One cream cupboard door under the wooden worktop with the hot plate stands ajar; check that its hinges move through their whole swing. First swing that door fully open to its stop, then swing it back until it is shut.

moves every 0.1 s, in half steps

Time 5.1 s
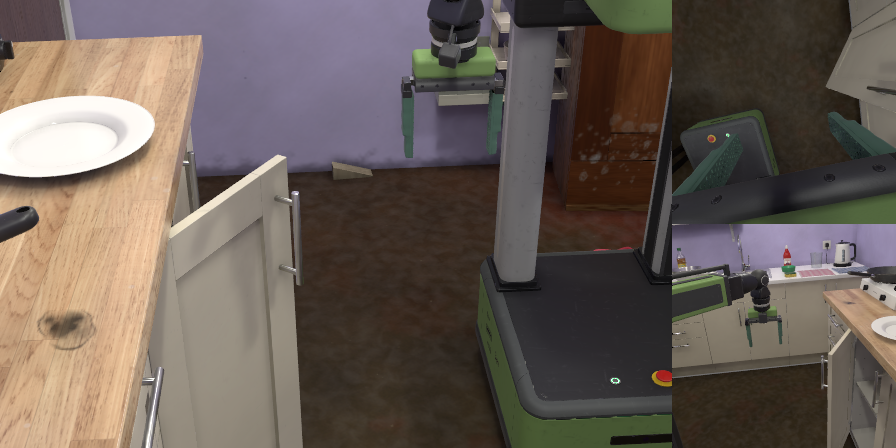C531 R537669574500600500400500496110e556602591

R500500500500500500497
R500500496498506500500
R500500490496514500491
R497500478492534502500
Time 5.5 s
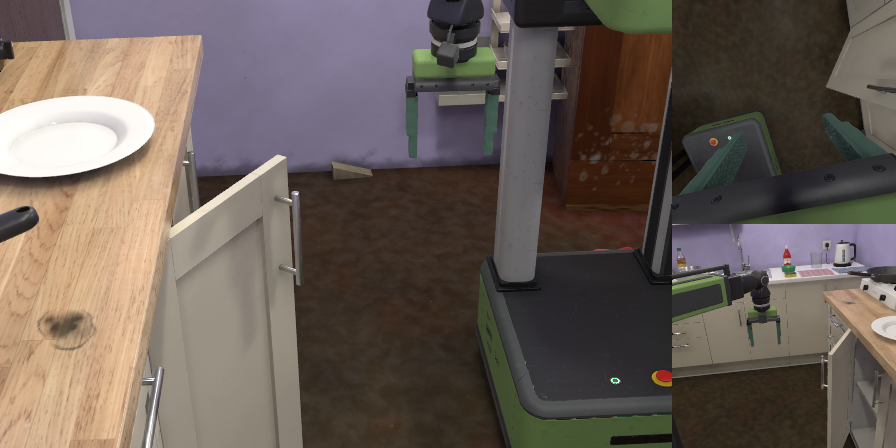C531 R537669573500600498400500501098e556602591

R493498464488556502488
R483498454482576504500
R469494445478588507487
R453492445474596511500
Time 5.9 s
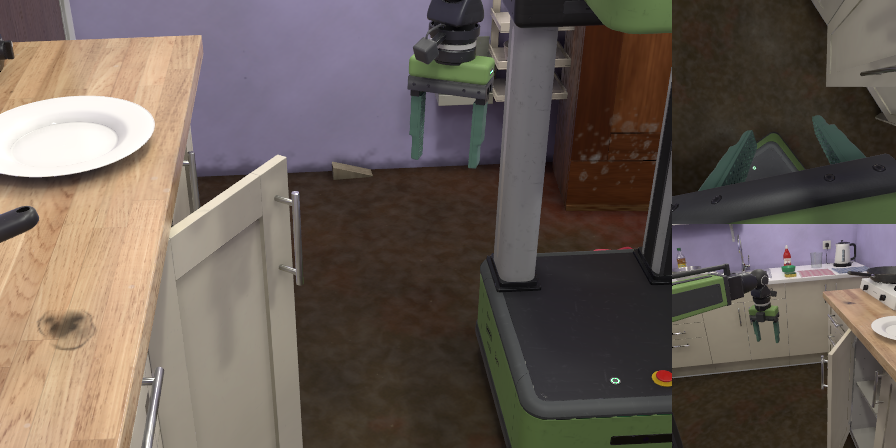C531 R535668567496600491407499535073e556602590

R437488448474598517486
R421484460473600521500
R407478472475600527483
R394472487477598533500
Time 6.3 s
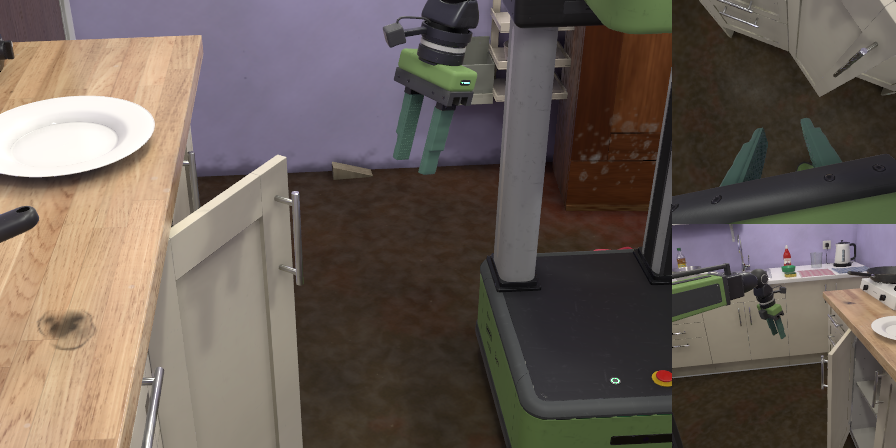C531 R521666560475596485446499584042e556602587

R386464505479596539500
R381452525485594546500
R379440543489592552500
R385428555497586556500
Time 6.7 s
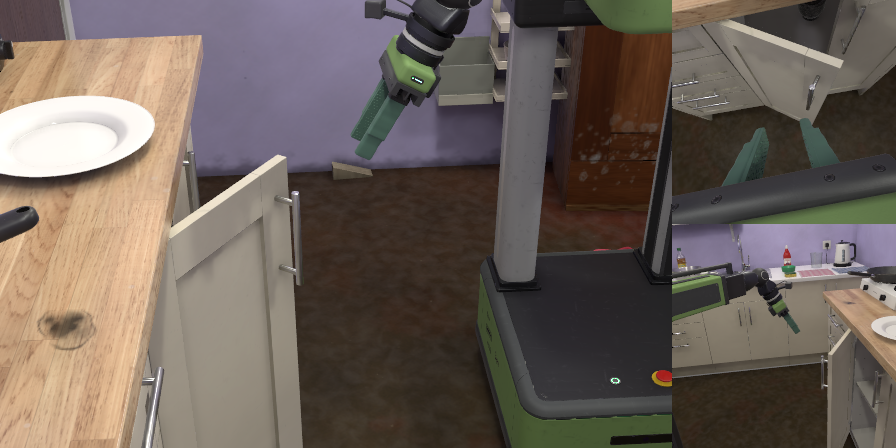C531 R501659564447585499497499600042e555602583

R394416565503578558500
R414418560507562552500
R439430546507544542500
R465452529507526528500
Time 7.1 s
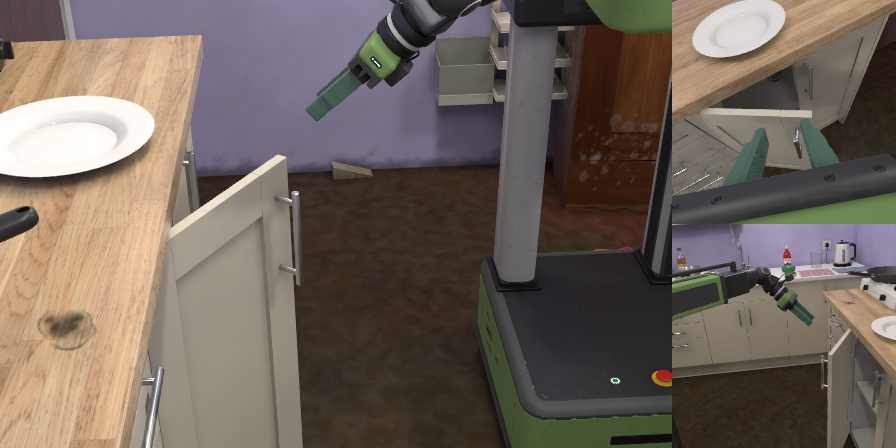C531 R488647573430568522530500595042e552601577

R484472516506514516500
hold
R498494504502502504500
hold
hold
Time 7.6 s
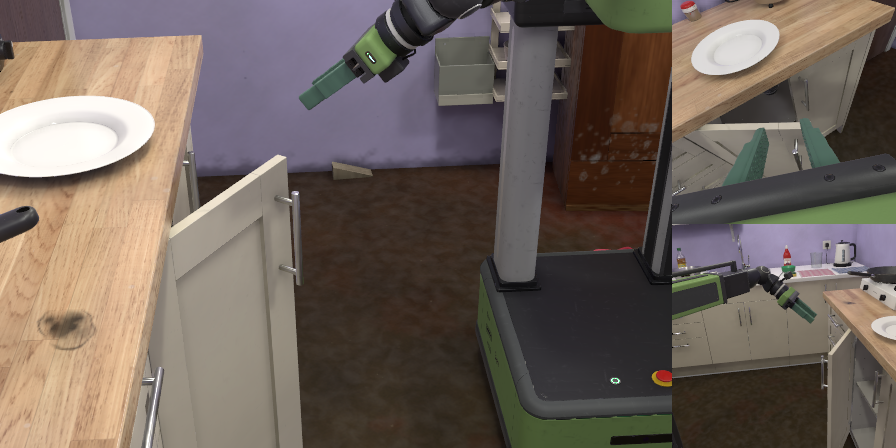C531 R487645575428565526534500594042e552601575

hold
R500506500e500508500
R500514500e500516500
R500526500e500528500
R500538500e500540500
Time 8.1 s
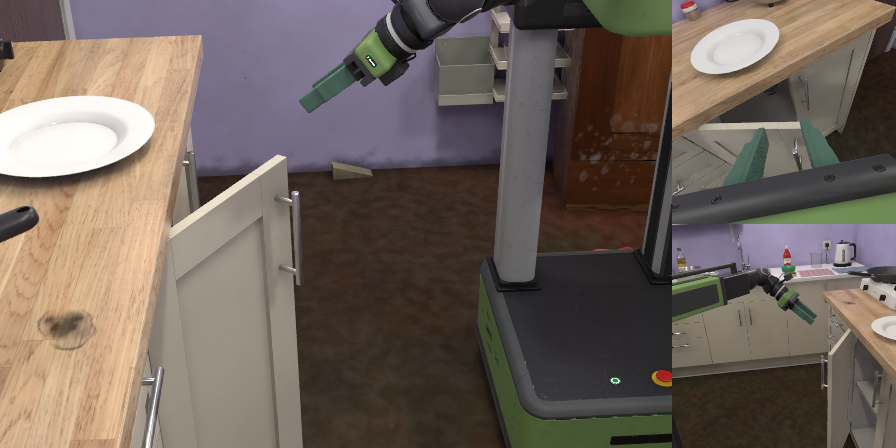C531 R487646575428564526534500594042e552603575

R500550500e498548500
R500560500e496554500
R500570500e494558500
R500570500e494558500
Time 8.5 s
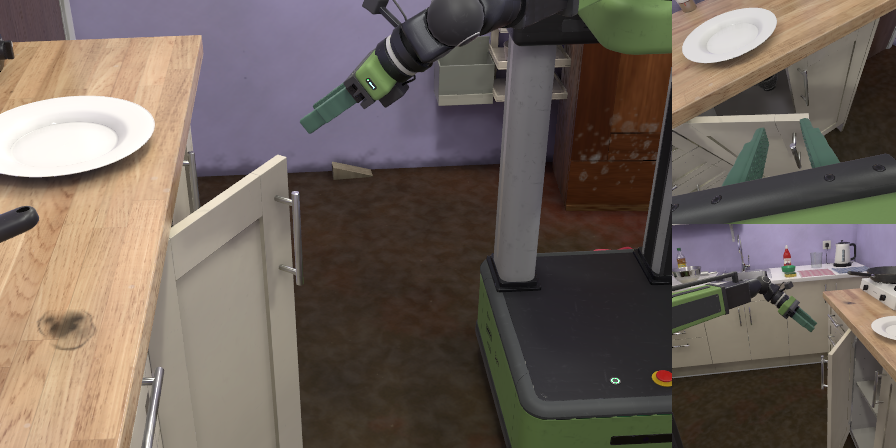C531 R487655575428565526534500594042e552612575

R500570498e496558500
R500568498e496558500
R500566500e498558500
R500566500e498558500
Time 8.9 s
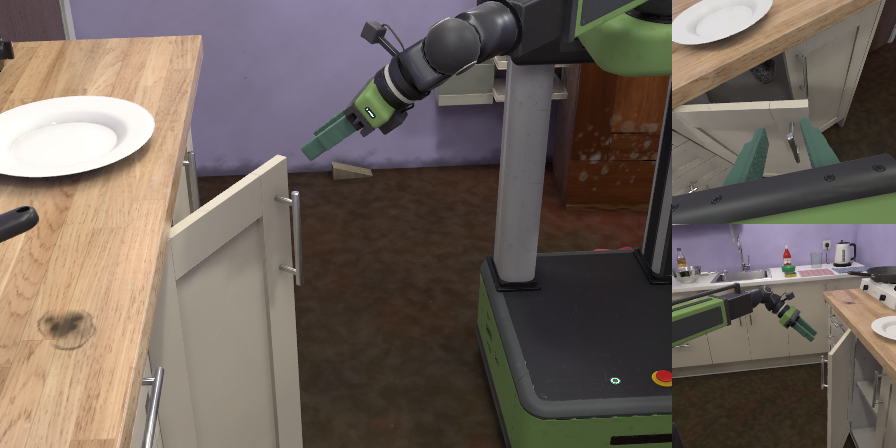C531 R487666575429566526534500594042e552622575

R500564500e498558500
R500564500e500558500
R500564500e500558500
R500564500e500558500
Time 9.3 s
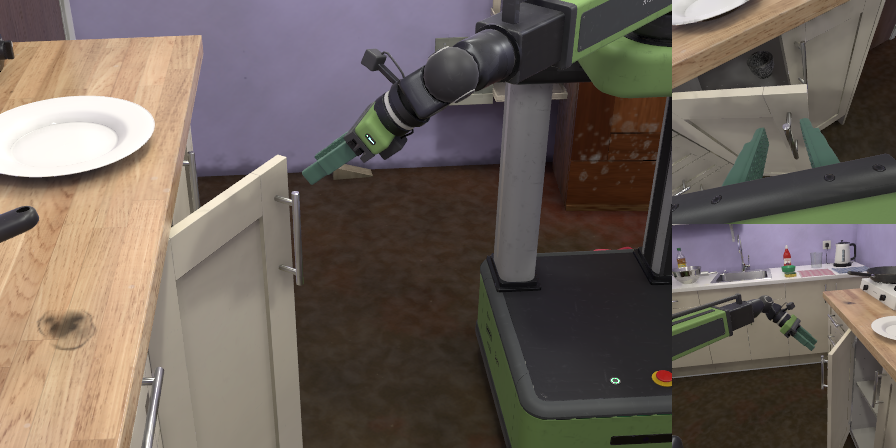C531 R487676575429566526534500594042e552632575

R500566498e498558500
R500566498e498558500
R500564500e500558500
R500564500e500558500
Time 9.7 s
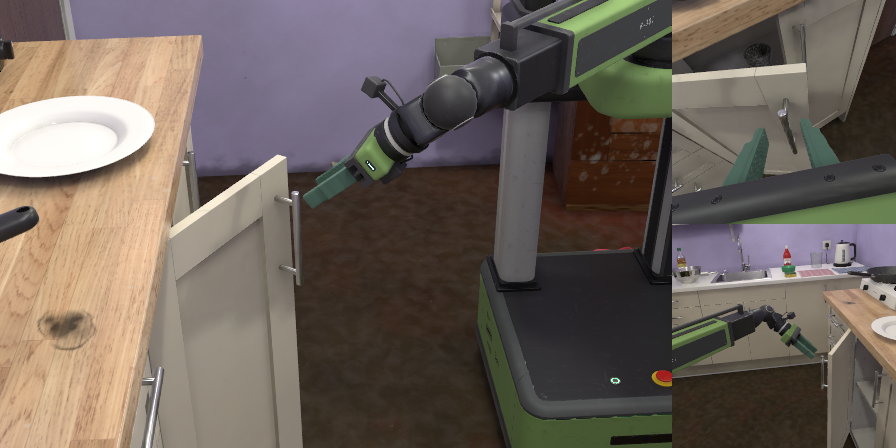C531 R487686575429566526534500594042e552642575

R500564500e500558500
R500566500e498558500
R500566500e498558500
R500564500e500558500
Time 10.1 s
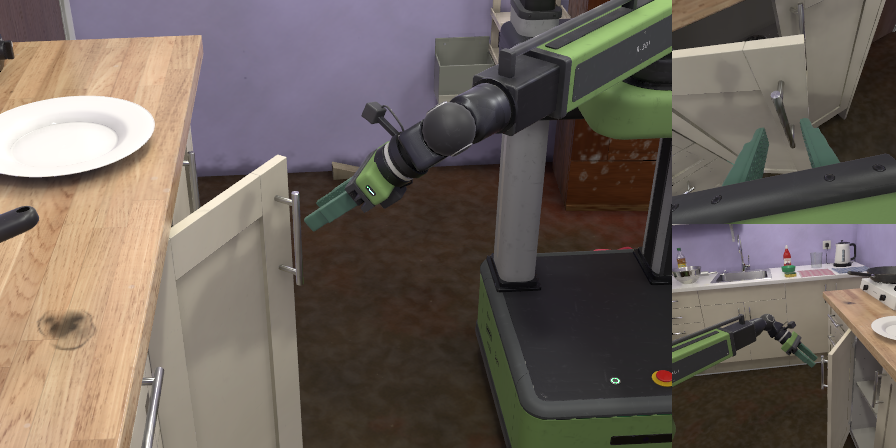C531 R487696575429566526534500594042e552652575

R500562500e500558500
R500556500e502558498
R500548500e504556498
R500536500e504542498
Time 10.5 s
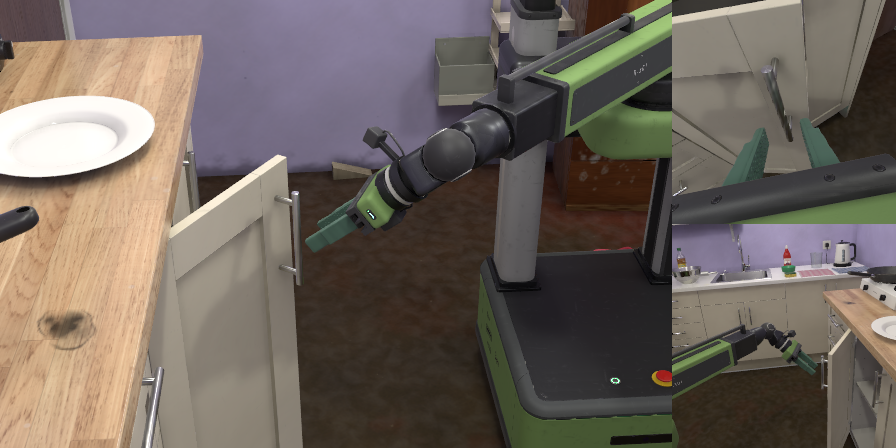C531 R487705575428565526534500594042e552662575

R500522500e502524500
hold
hold
hold
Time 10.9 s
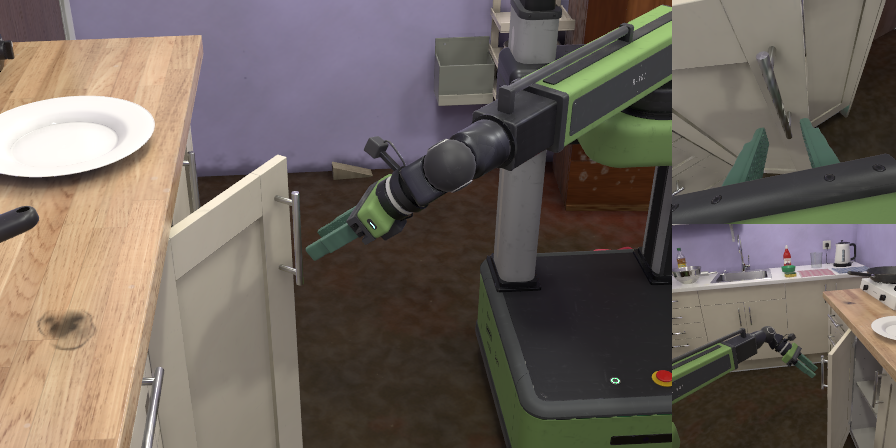C531 R487708575428564526534500594042e552665575

R488500504
R474500509500500500490
R454500517
R443500521
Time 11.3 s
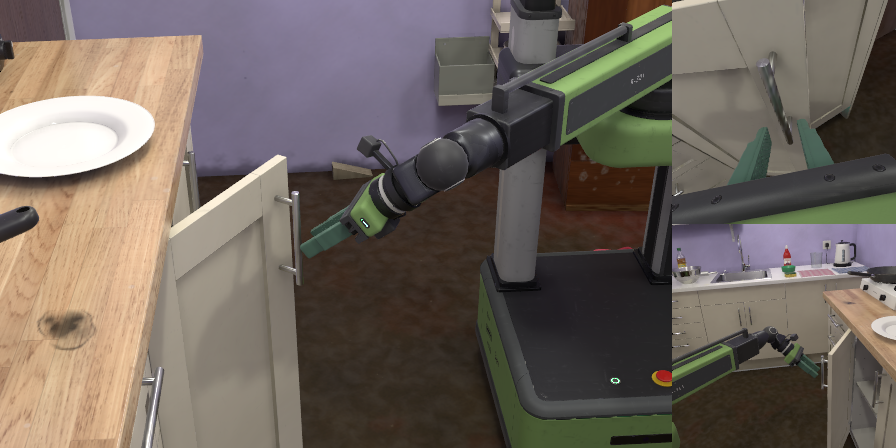C531 R483708576428564526534500594032e549665576

R448500519
R460500513
R478500507
hold
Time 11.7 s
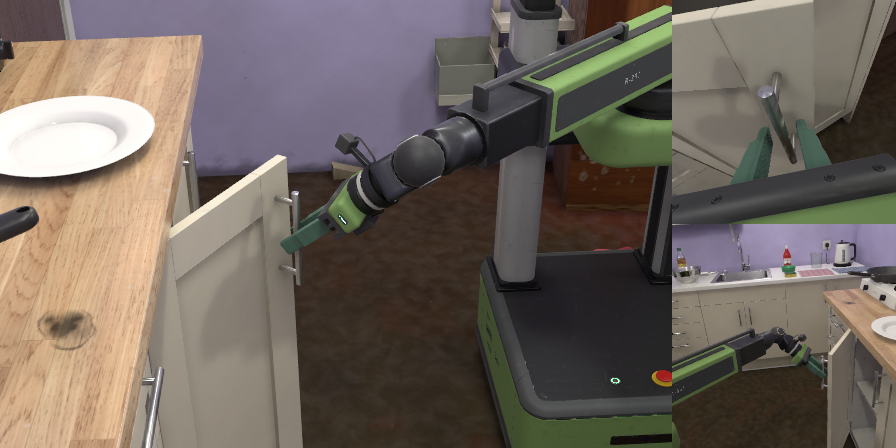C531 R476708579428564526534500594032e543665578

hold
R498500500500500500468
hold
R500500500
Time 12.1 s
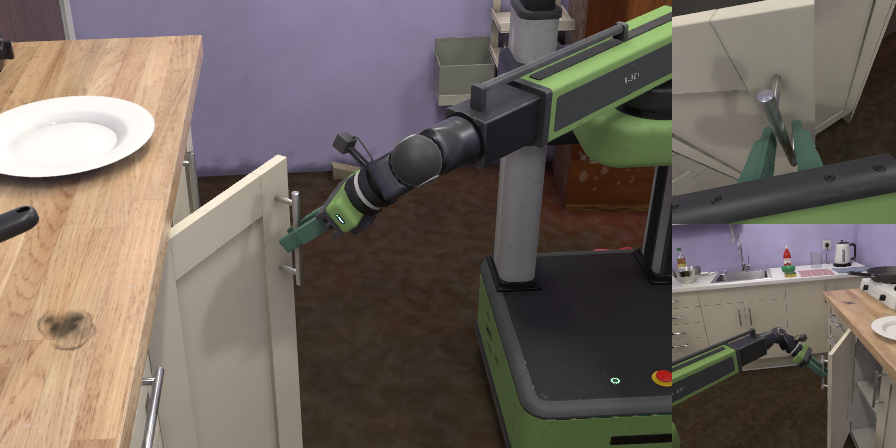C531 R475708579428565526534500594015e542665578

hold
hold
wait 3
R510498492500502500500
R523498481500504500500
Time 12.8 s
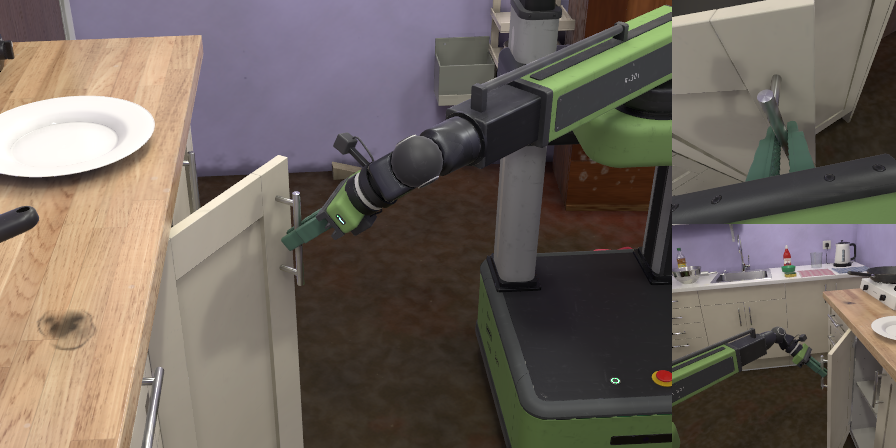C531 R476708578428564527535500594012e542665578

R545498459500510500500
R564498440500512500500
R574498420500514500500
R576498410500514500500
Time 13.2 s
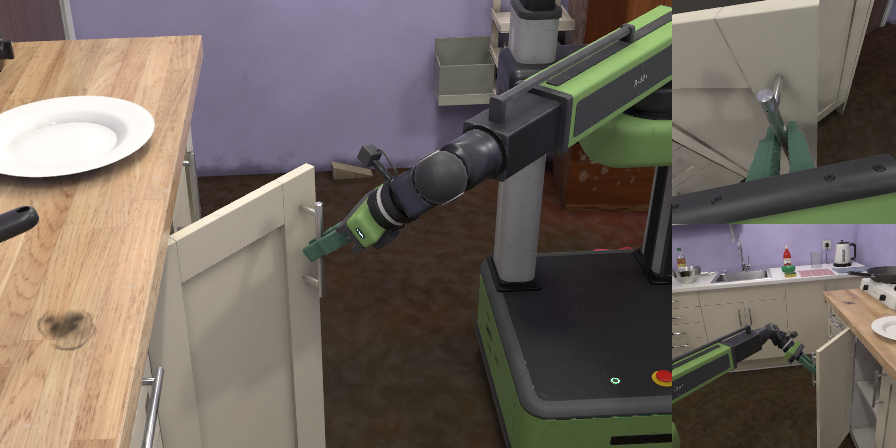C531 R486708569431564533543500590012e548665567

R573500400500514500500
R567500394500514500500
R561500390500514500500
R553500385500514500500
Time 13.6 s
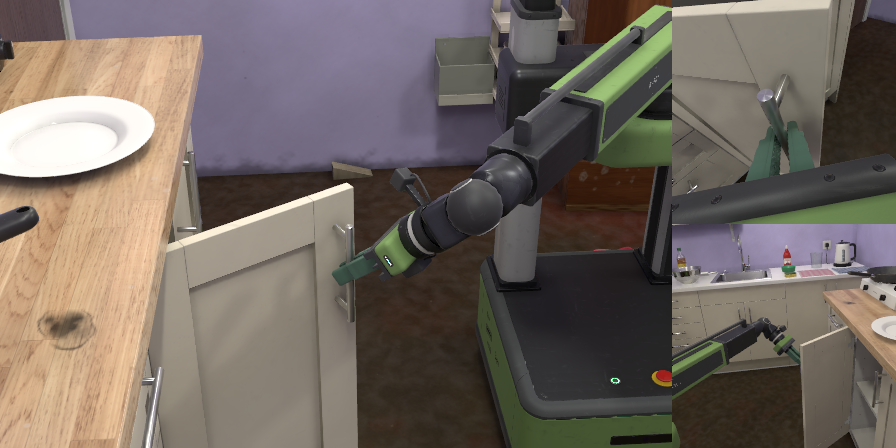C531 R497708552435564540552500586012e555665548

R545500381500512500500
R537500379500512500500
R529500377500512500500
R521500375500512500500
